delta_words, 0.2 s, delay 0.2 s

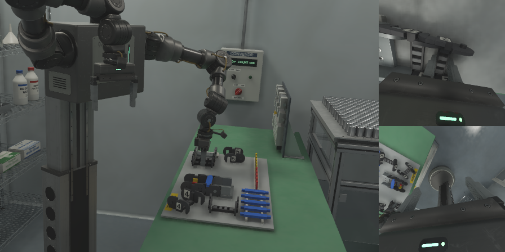R -204 279 1242, 1 100 0, -81 0 -58, 110. L 103 662 1855, 0 100 0, -14 0 -99, 27. Base. Camera 687, 2 26 97, 100 -6 0

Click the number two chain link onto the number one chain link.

R right 0 L up 3 tipaway 0 close 27
